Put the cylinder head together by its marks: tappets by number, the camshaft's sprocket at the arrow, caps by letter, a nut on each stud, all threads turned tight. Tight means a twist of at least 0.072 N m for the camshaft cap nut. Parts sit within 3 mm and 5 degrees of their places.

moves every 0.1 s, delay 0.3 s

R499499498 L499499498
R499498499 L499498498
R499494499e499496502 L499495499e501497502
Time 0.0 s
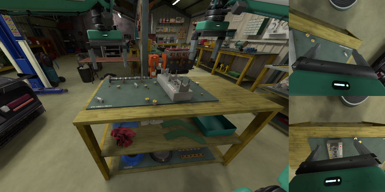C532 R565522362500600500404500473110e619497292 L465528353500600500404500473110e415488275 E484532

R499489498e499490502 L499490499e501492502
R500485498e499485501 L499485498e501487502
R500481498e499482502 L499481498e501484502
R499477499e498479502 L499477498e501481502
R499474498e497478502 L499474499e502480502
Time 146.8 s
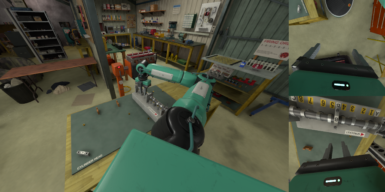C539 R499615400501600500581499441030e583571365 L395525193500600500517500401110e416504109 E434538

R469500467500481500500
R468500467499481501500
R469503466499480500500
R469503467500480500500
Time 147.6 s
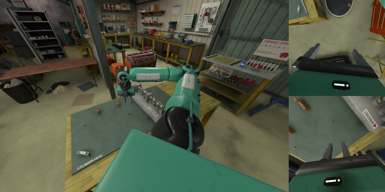C539 R471615372501600500600499499030e563562377 L395525193500600500517500401110e416504109 E434538

R468506466500480501500e455484510
R468507466500480501500
R469507467500481501500
R469509467500481500500
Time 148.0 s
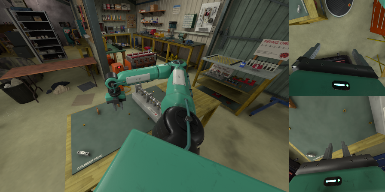C539 R457618358501600500596499527030e546557383 L395525193500600500517500401110e416504109 E434538

R469510468500481500500
R469511468500480501500
R471511469499480501500
R471512469499481501500e452496493
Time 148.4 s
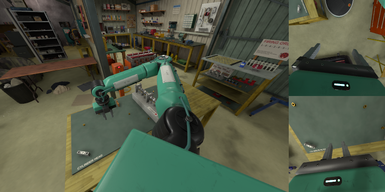C539 R446621346501600500587500550030e526552385 L395525193500600500517500401110e416504109 E434538

R471513469500481500500
R472514470500481501500
R473515471500480501500
R475517473500480501500
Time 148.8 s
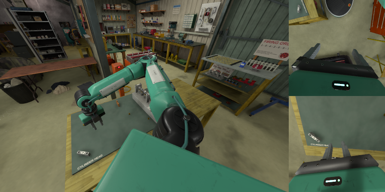C539 R433626333501600500569500573030e505550384 L395525193500600500517500401110e417504109 E434538

R476518475500481500500
R478521476500481500500
R479524478500481501500
R482527481500484501500e471513485
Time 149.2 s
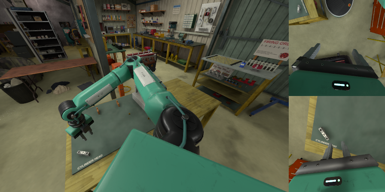C539 R419633320500600500542500591030e486552379 L395525193500600500517500401110e417504109 E434538

R488529487500490501500e477513487
R494525493500495501500
R499517498
R501509500
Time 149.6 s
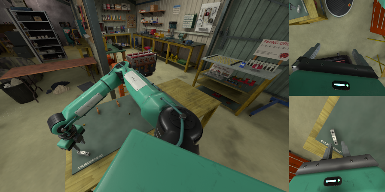C539 R410644311500600500517500598030e473557372 L396525193500600500517500401110e417504109 E434538

R502504500500500500500
hold
R501500500
hold
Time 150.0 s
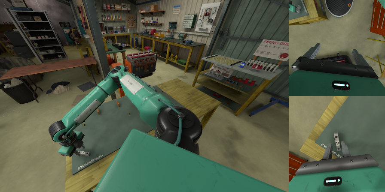C539 R408653309500600500513500599030e469562370 L396526193500600500517500401110e417505109 E434538

hold
hold
hold
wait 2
R502499501
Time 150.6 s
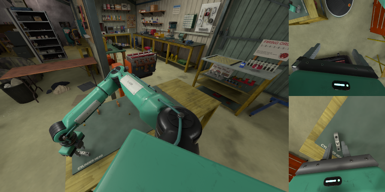C539 R409653309500600500513500599030e469562370 L396526193500600500517500401110e417505109 E434538

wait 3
R502503500
R502506501
R503510501
R504512501
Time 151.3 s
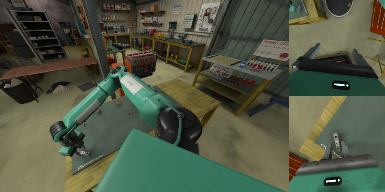C539 R409653309500600500513500599030e469562370 L396526193500600500517500401110e417505109 E434538

R503510500
R502506500
R501502500
hold
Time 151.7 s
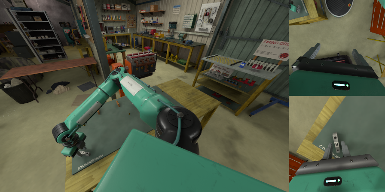C539 R410657309500600500513500599030e469564370 L396526193500600500517500401110e417505109 E434538

hold
R501499500500500500470
hold
hold
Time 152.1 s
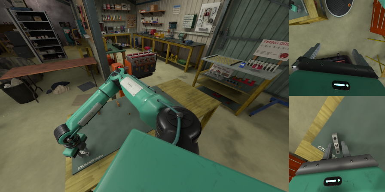C539 R410659309500600500513500599030e469565370 L396526193500600500517500401110e417505109 E434538

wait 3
R501493500
R502484501
R505471505500504500500
R510462510499509500500e517479510 Le499501501
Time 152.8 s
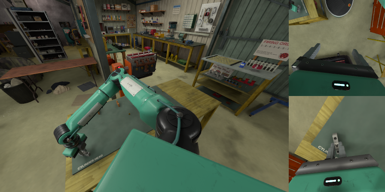C539 R410659309500600500513500599013e469565370 L396526193500600500517500401110e417505109 E434538

R515460516499514500500
R519464520500517500500
R523470523500519500500
R525473525500520500500
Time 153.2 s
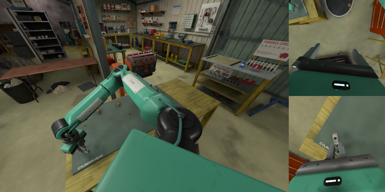C539 R412648312500600500519500598013e473559373 L396526193501600500517500401110e417505109 E434538

R527476527500520500500
R528477527500520500500
R530479528500520499500e544492511
R533480528500520499500e545492508
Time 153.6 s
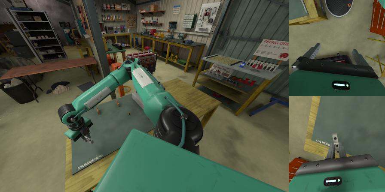C539 R419636319500600500541501591013e488553379 L396526193500600500517500401110e417504109 E434538

R534481528500520500500
R536482528500520500500
R537484527500519499500
R537485526500519499500
